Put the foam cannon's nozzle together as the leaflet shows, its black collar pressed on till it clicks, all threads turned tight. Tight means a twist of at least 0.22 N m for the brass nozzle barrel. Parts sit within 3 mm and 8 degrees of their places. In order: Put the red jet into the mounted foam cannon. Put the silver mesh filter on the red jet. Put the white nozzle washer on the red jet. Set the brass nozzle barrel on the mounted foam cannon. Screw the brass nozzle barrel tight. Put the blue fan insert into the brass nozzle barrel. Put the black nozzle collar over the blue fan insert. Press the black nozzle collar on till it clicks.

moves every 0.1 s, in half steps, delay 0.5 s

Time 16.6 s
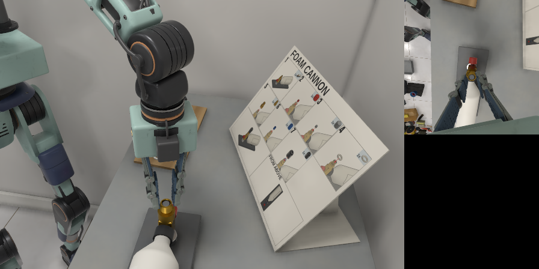C537 R490617357500600500597500525024e428506404

R484506607501476502500
R484512607501474502500
R483518603501472502500
R483524603500472500500
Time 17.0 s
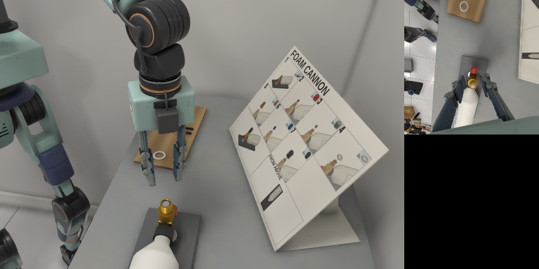C537 R487613375501600500593499536044e423496412

R484534599500474500500
R485544596502474501500
R488554583502478501500
R489560562500482500500
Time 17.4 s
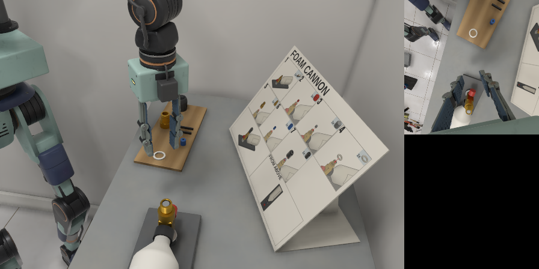C537 R483616398500600499584500554044e420490422

R494554542500484500500
R498544520502490499500
R500528506502494499500
hold
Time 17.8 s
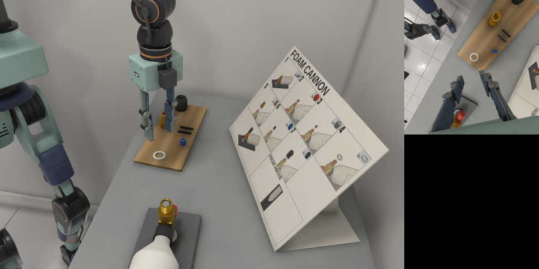C537 R481624416500600500574500567044e422490429

hold
R500500500
hold
R500512500
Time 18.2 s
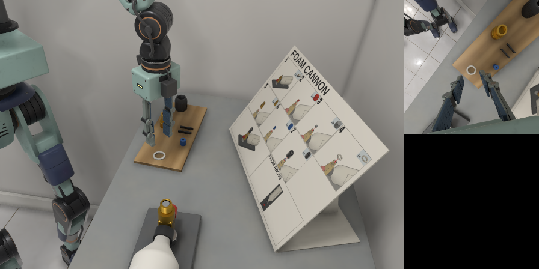C537 R480634422500600500568500573044e427494430

R498532501
R498548501
R500550500
R500542500
R500530500
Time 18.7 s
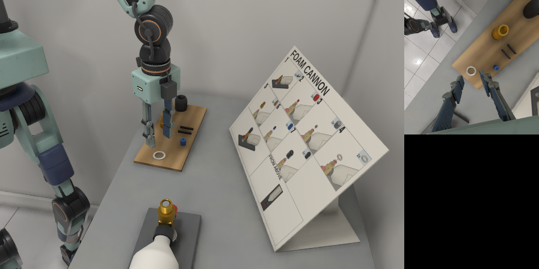C537 R480635422500600500568500573044e427495430

R500518500
R500508500
hold
hold
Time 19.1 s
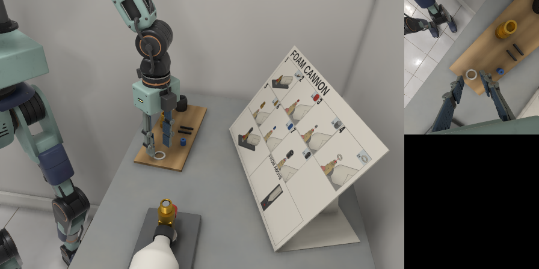C537 R479645422500600500568500573044e433501429

R500502500500500500485
hold
hold
hold
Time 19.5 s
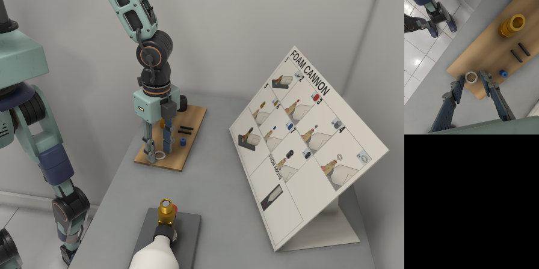C537 R480648422500600500568500573044e434503429

hold
hold
R498488501500500500496
R498466501
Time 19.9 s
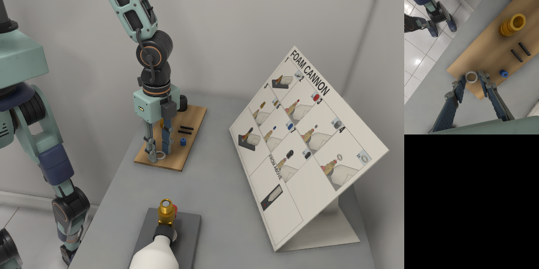C537 R480648422500600500568500573032e434503429

R500438494500498500500
R503414482500494500500
R506406465501490502500
R508412445501484502500
R512426428501480502500
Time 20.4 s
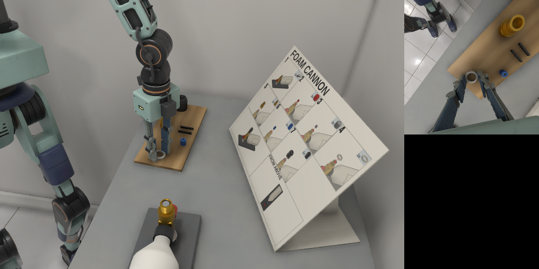C537 R479645422500600500568500573032e432500430

R513438412500476500500
R515450406500474500500
R517460403500474500500
R518470401500472500500
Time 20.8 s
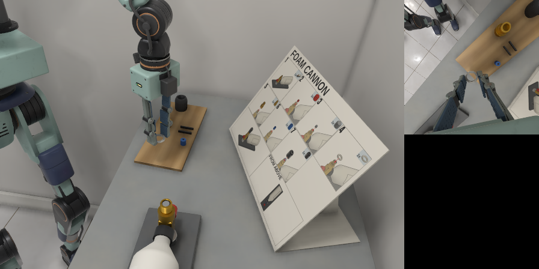C537 R481625415500600500562500578032e422490427

R519476396500472500500
R516484395500474500500
R516492395499476498500
R516504401498478499500
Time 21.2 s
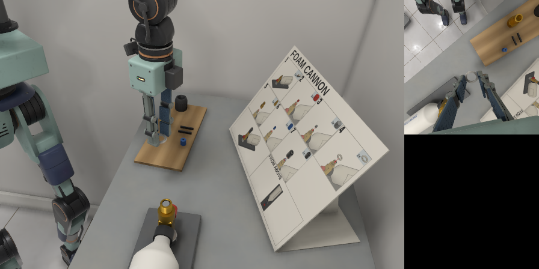C537 R484613392500600500544500590032e418490417

R516514414498480499500
R512522436499484498500
R507526462499490498500
R503522482
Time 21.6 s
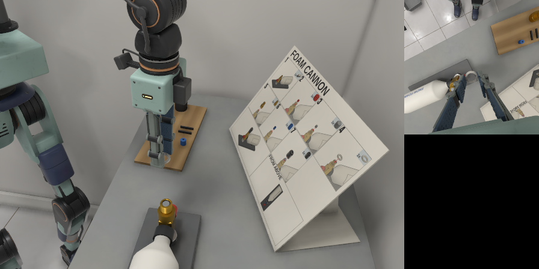C537 R487610371500600501527499596032e419496405

R503510495498498501500
R500502500
hold
hold
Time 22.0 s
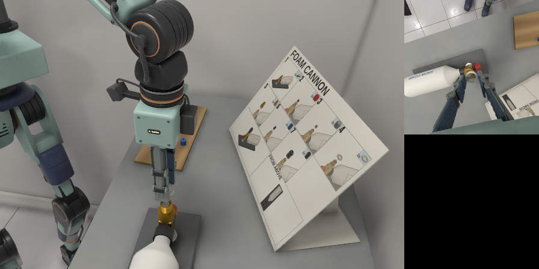C537 R490615357500600501515499599032e421505396

R501508502
R501518502
R501526502
R500524500
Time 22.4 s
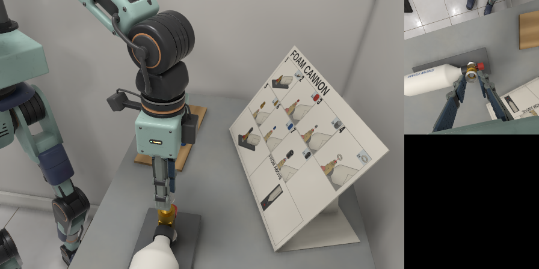C537 R490615356500600500515500599032e422505396

R500520500
R500518500
R500514500
R500510500
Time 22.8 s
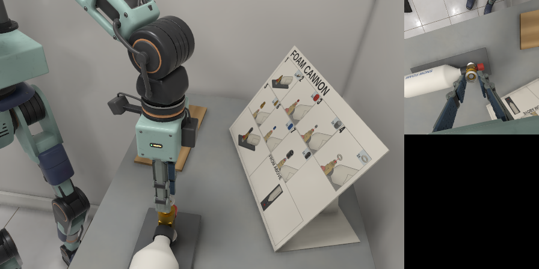C537 R490619357500600500515500599032e423507396

hold
hold
hold
R500500500500500500512
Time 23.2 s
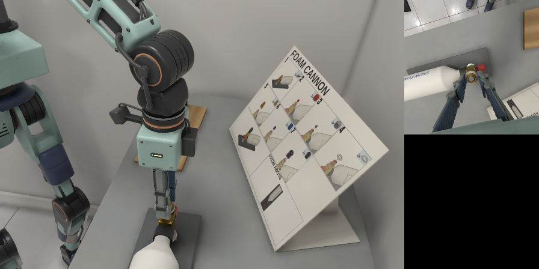C537 R490623357500600500515500599032e424509395

hold
hold
hold
R500486500500492500500
R500464500500476500500
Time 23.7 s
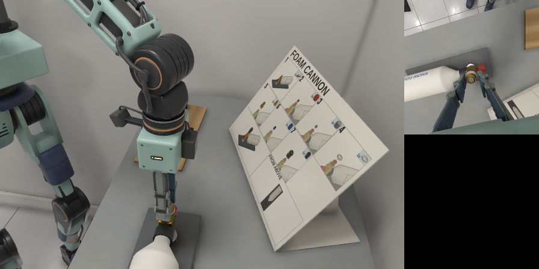C537 R490623357500600500515500599032e424509395

R498448520500464500500
R494450556500460500500
R491462588500462500503
R490478603500462500500
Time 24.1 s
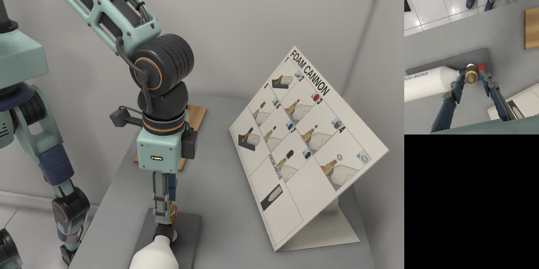C537 R490623357500600500514500599044e424508395

R490492605500462500500
R489498610501460502500
R489502610501462502500
R489504610502462501500
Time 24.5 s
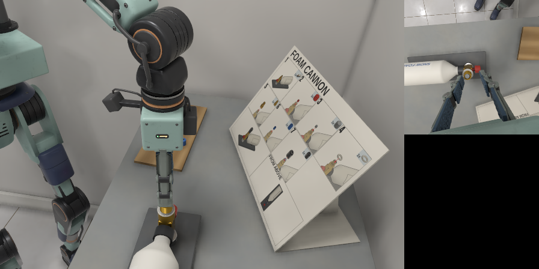C537 R489613365500600500488500599044e419499400

R490508605502462499500
R489510608500462500500
R489514610501462502500
R491516607501462502500
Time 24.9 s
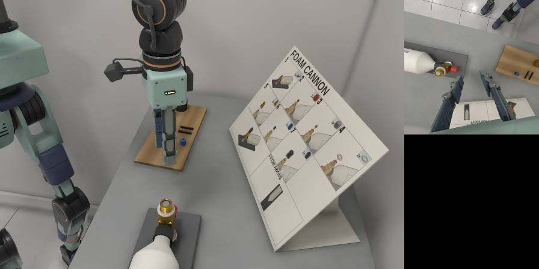C537 R487611388500600499459501591047e416491409

R490520605502462499500
R490524605502460499500
R489530602500462500500
R491538601500462500500
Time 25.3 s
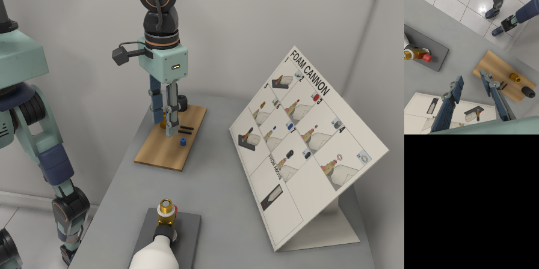C537 R485613412500600499435501576047e416488417

R490546593500462500500
R493552573502462499500
R496552549502462501500
R497542526500462500500
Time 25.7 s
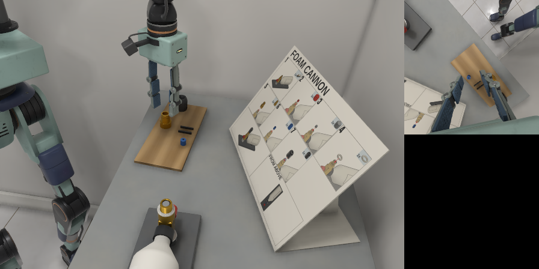C537 R483618435500600500416500554047e419489424

R501526510500470500500
R499510502502486499500
hold
hold
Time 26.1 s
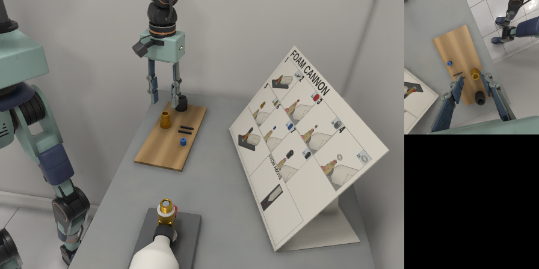C537 R481630455500600500403500523047e427495429

R502500499500500500500
hold
R500500500
R500510500
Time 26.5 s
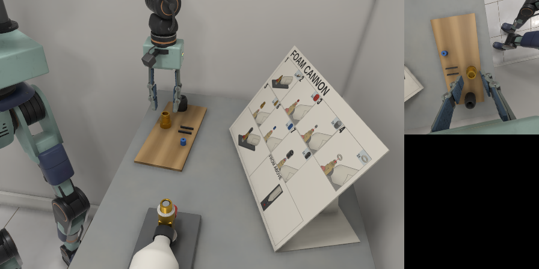C537 R481633456500600500400500510047e429497429

R501530502
R501546502
R501548502
R501540502
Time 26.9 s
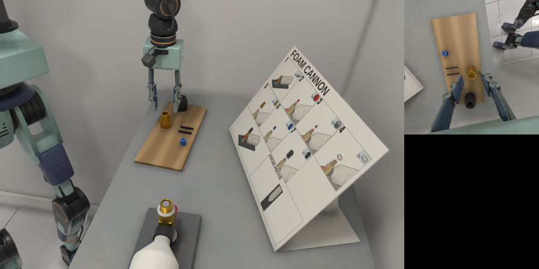C537 R481633456500600500400500510047e429497429

R499530498
R500518500
hold
hold
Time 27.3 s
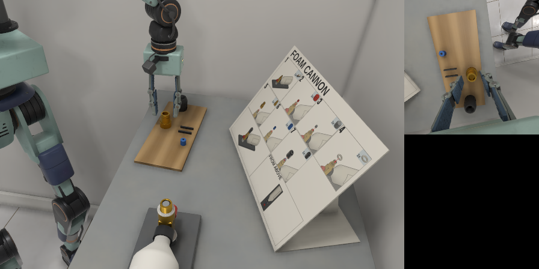C537 R481640456500600500400500510047e433502430

hold
R500500500500500500481
hold
hold
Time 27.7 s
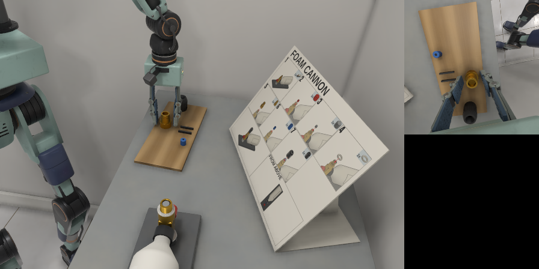C537 R481646456500600500400500510047e436505431

hold
hold
hold
R500488500500498500492
R500466500500496500500
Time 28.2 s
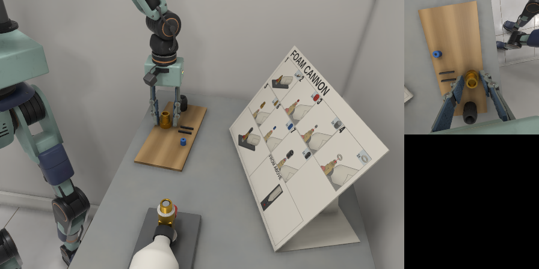C537 R481646456500600500400500510034e435505431

R500438494500488500500
R501414481500478500500
R503408461500470500500
R505416442500468500500
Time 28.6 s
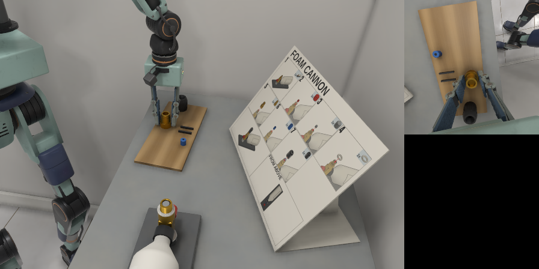C537 R481646456500600500400500509034e435504430

R507428425501470502500
R507440414501470502500
R510448407500470500500
R509456405500470500500
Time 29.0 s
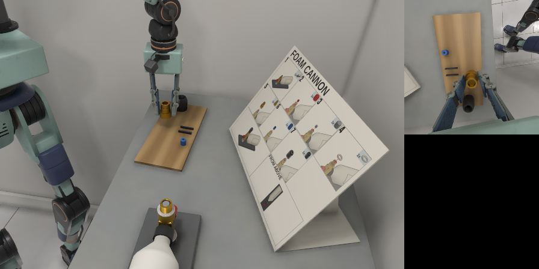C537 R481631453501600500400501497034e426495425

R508462402498468501500
R509470399498468501500
R511474398500468500500
R509476397500470500500
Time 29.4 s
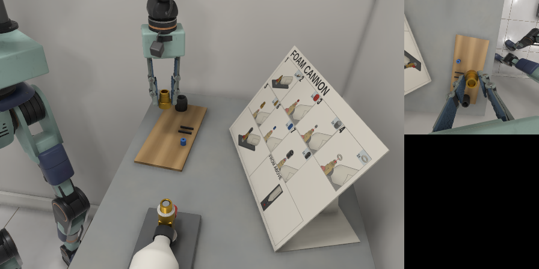C537 R483616437500600500403500474034e416490413

R509480397500470500500
R510486395500468500500
R510490395499468498500
R510492395498468499500
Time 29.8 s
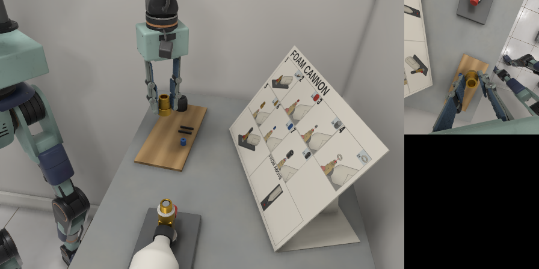C537 R484608415500600500412500452034e411491402

R510496395498470501500
R510504397500470500500
R510512401499468498500
R507518414498468499500
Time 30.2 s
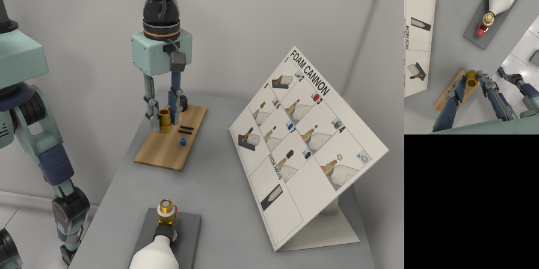C537 R487604389500600501428501431034e407496392

R506522438498470499500
R506524465499470498500
R502518485498476501500
R501508496498488501500
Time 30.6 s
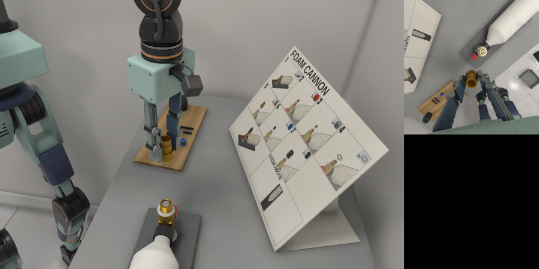C537 R488604369500600501444501417034e407505382

hold
hold
hold
R500510500
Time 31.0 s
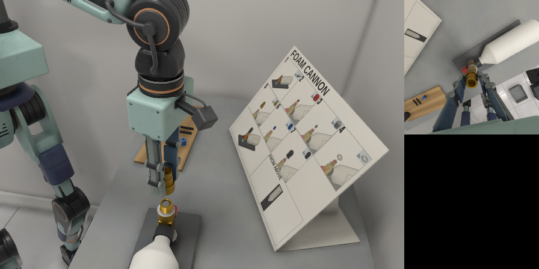C537 R490609357500600501464501407034e409512378

R500522500
R500530500
R500530500
R499526502
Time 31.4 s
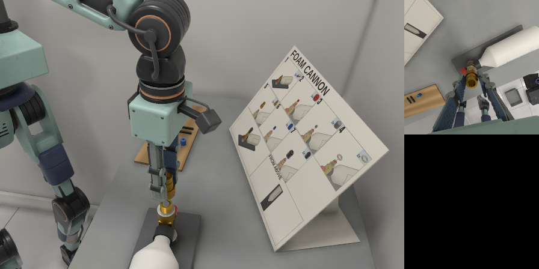C537 R490610357500600500467500406034e409512378

R501520502
R500516500
R500512500
hold
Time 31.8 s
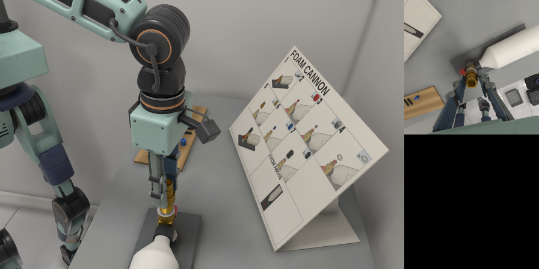C537 R490616357500600500467500406034e410514377

R500504500
hold
hold
R500504500500546500500
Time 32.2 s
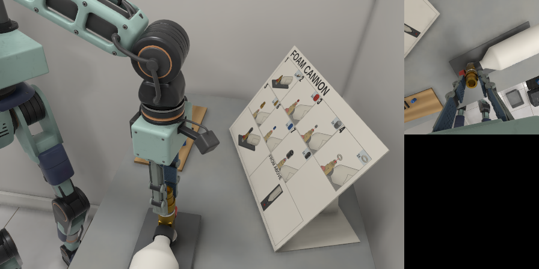C537 R490619357500600500467500406034e411516376

R500504500500592500500
R500504500500608500500
R500504500500610500500
R500504500500612500500
R500504500500612500500
R498504501500610500500
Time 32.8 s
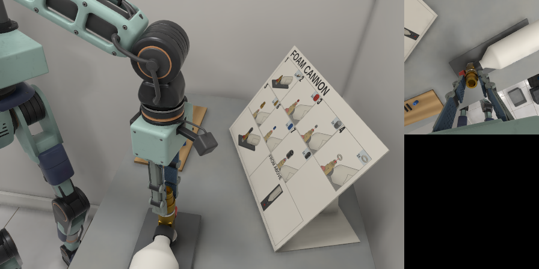C537 R490619357500600500438500422034e412514378

R498504501500610500500
R498504501500612500500
R498504501500606500500
R498504501500580500500
